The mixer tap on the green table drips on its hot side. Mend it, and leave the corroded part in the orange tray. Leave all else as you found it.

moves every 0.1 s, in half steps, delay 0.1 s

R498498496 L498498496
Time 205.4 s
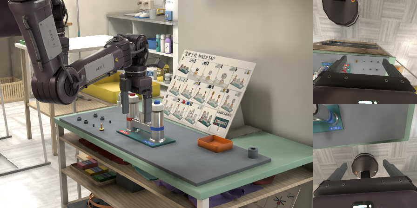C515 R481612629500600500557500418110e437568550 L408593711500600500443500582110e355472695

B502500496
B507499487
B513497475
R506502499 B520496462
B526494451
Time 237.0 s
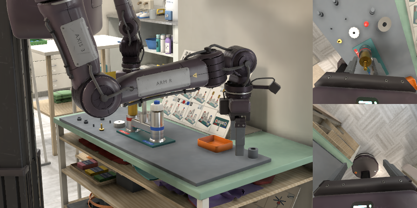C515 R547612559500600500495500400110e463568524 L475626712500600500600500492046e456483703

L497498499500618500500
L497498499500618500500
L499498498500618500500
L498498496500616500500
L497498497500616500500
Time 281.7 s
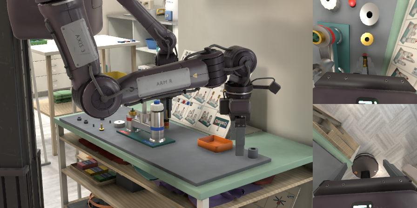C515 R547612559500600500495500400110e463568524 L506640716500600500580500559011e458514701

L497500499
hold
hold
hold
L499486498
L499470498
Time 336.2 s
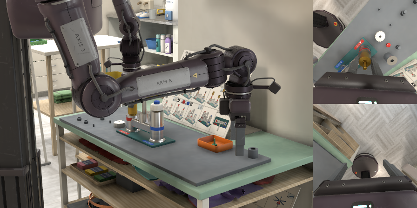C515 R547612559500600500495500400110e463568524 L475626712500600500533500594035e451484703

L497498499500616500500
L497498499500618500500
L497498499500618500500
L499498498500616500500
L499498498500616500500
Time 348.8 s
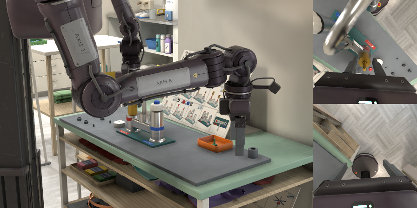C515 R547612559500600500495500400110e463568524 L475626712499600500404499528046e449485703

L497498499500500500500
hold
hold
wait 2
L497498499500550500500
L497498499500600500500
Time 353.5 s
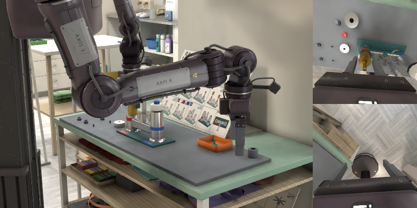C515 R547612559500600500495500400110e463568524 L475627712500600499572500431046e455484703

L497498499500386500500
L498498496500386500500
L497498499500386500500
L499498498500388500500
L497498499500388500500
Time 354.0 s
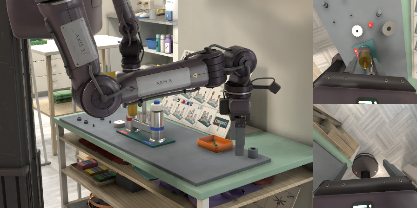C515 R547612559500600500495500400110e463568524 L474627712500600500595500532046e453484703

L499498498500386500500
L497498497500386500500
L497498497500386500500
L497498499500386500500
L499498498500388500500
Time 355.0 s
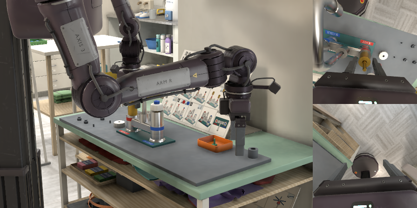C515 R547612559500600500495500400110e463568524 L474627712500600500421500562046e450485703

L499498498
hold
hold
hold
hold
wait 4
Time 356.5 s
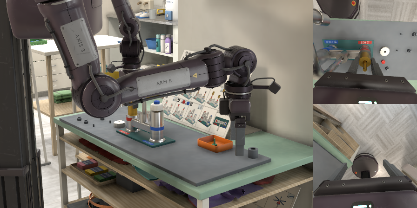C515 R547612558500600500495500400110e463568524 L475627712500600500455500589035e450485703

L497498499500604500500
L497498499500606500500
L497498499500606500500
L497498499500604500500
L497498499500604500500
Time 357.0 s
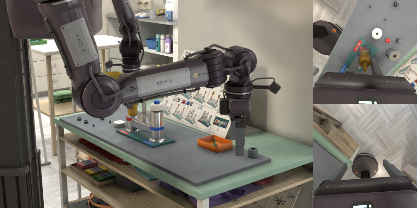C515 R547612559500600500495500400110e463568524 L475627712500600500551500586035e452485703

L497498499500606500500
L497498499500606500500
L498498496500608500500
L498498496500608500500
L498498496500608500500
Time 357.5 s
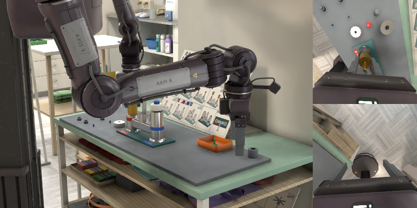C515 R547612559500600500495500400110e463568524 L475627712500600500600500505036e454484703

L497500497500608500500
L497500497500608500500
L497500497499600498500
L497498499500564500500
L497498499
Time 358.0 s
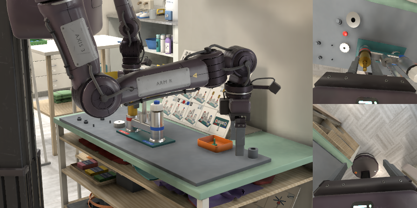C515 R547612559500600500495500400110e463568524 L475627712500600499563500423036e456484703

hold
hold
L497498499502504499511
hold
L497498499500502500500
hold
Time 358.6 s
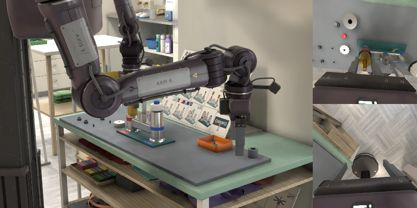C515 R547612559500600500495500400110e463568524 L475627712500600500560500420035e456484703

hold
hold
L498488496500502500512
L498472496
L499450498500496500500
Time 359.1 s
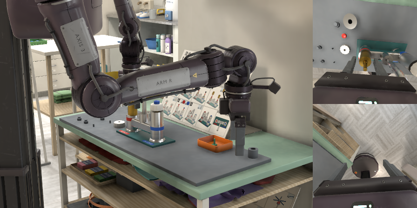C515 R547612559500600500495500400110e463568524 L474626712500600500559500419059e456483702

L497428499500490500500e497436484
L503430512499470498500e491444484
L515456535499440498500e486476493
L524488559500420500500
L534516577500414500500
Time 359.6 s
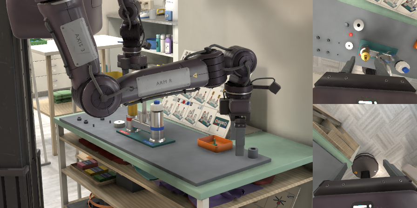C515 R547612558500600500495500400110e463568524 L476611716500600500577500437059e454470699

L536538582500414500500
L535554579500414500500
L528562564500414500500
L519568544502414499500
L509562526503422501500
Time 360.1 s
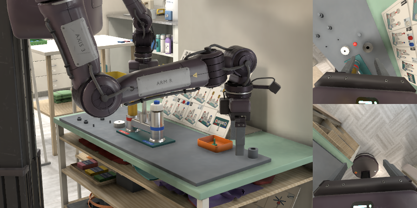C515 R547612559500600500495500400110e463568524 L486623737500600499599500514059e454491704

L502546510502438499500
L498526501502460499500
L499508498502482499500
hold
L497498497
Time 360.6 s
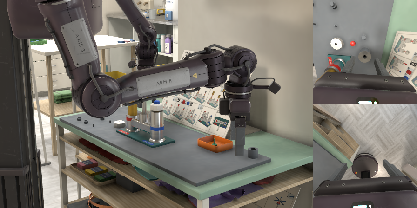C515 R547612559500600500495500400110e463568524 L488634741500600500580500560059e455505703

hold
L497508497
L498524496
L498536496
L497540499
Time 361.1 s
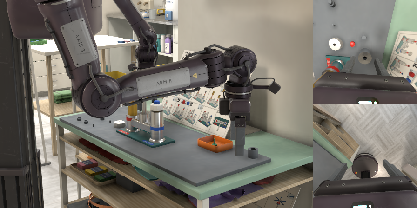C515 R547612559500600500495500400110e463568524 L488638741500600500580500559059e455508703

L497536499
L497524497
L497510497
hold
hold
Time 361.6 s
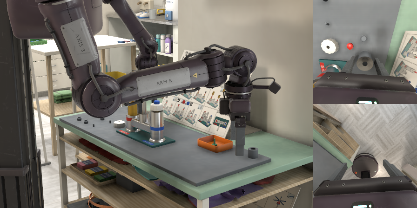C515 R547612559500600500495500400110e463568524 L488645741500600500580500559059e456517701

L499496498500500500475
hold
hold
hold
hold
hold
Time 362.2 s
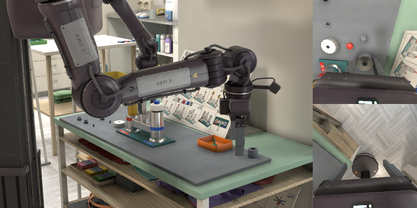C515 R547612559500600500495500400110e463568524 L488645741500600500580500559046e457518700

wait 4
L497496497
hold
hold
hold
L498488496
L498478496
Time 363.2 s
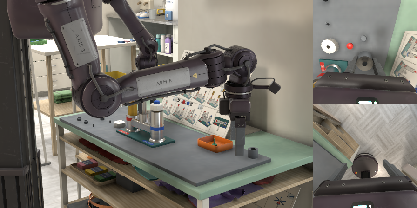C515 R547612559500600500495500400110e463568524 L488645741500600500580500559045e456517701

L497458493
L493438488
L487420480
L484412468
L479414457
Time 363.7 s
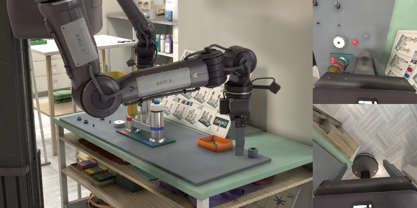C515 R547612559500600500495500400110e463568524 L486630738500600500580499559045e454501704

L476418450
L473422444
L471428439
L468440433
L468454431
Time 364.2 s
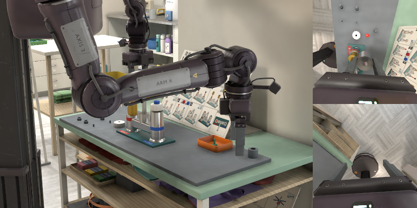C515 R547612559500600500495500400110e463568524 L480609723500600500580500560045e453473700

L471486443
L480518459
L488542479
L496550495
L497540499
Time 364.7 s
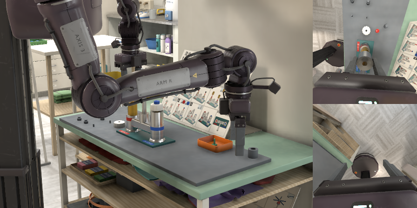C515 R547612559500600500495500400110e463568524 L474611712500600500580500560045e452468699

L498526496
L498510496
hold
L497498499
hold
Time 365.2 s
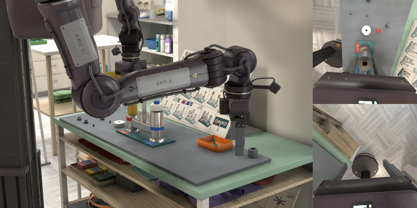C515 R547612558500600500495500400110e463568524 L475616712500600500580500559045e452474701

hold
hold
hold
L499498498
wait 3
L497500499
L497504497
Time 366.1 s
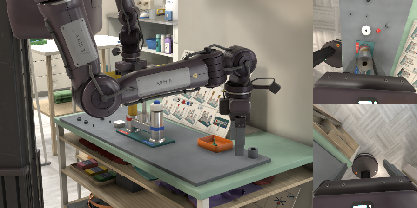C515 R547612559500600500495500400110e463568524 L475617712500600500580500559045e452475701

L497508497
L498508496
L499508498
L497508499
L497508499
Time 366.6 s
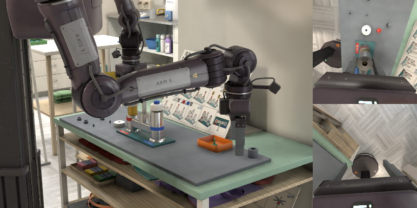C515 R547612559500600500495500400110e463568524 L475619712500600500580500559045e452477701

L497508499
L499508498
L499508498
L497508499
L497508497
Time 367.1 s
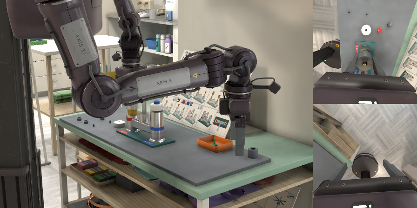C515 R547612559500600500495500400110e463568524 L475622712500600500580500559045e453480702

L497508497
L497508499
L499508498
L499508498
L497508499
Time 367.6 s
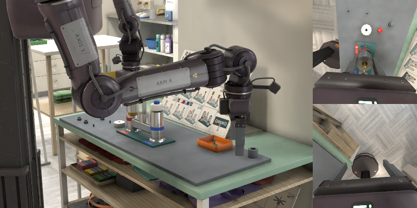C515 R547612559500600500495500400110e463568524 L475625712500600500580500559045e453482703

L497506499
L497506497
L498508496
L498506496
L497502499
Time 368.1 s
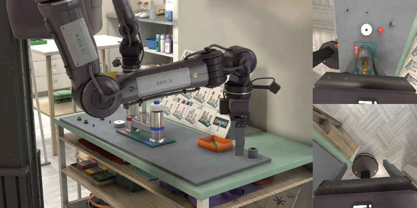C515 R547612559500600500495500400110e463568524 L475628712500600500580500559045e453485703

hold
hold
hold
L497498499500500500513
hold
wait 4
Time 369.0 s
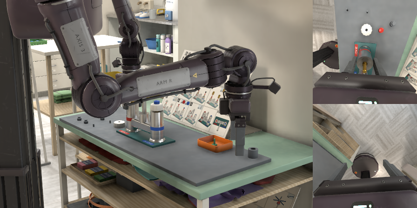C515 R547612559500600500495500400110e463568524 L475628712500600500580500559056e453485703

L498488496
L498470496
L499448498
L499424498
L492428506
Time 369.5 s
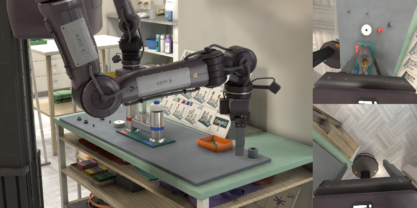C515 R547612559500600500495500400110e463568524 L475622712500600500580500559058e453479702

L481458517
L471500533500502500500
L460540548
L458564553
L461574550
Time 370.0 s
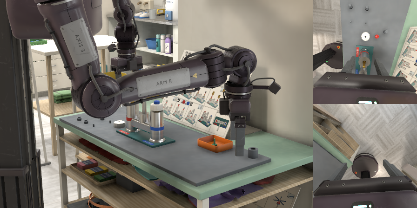C515 R547612558500600500495500400110e463568524 L469616719500600500581500559058e452474701

L466574541
L472570530
L482558519
L489542509
L495524502
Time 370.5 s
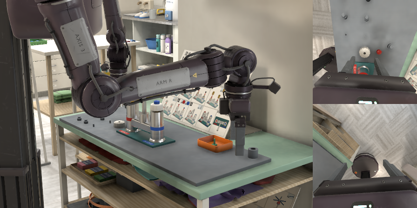C515 R547612559500600500495500400110e463568524 L461636730500600499581500559058e452494704

hold
hold
hold
hold
L497516499
